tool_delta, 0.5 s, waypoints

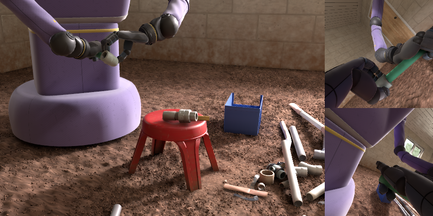R -216 201 1194, 13 80 59, 61 -53 59, 0, tips 59 82 66, 26 26 64, 7 26 64. L -150 163 1053, -51 82 -26, 69 57 45, 24, tips 21 -19 106, 26 -59 106, 7 -59 106. Camera 556, 0 29 96, 100 0 0

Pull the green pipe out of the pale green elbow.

R510503507500498499500t500499502i500500491m500500491 L487500497500498499485t501466486i500523489m500513495
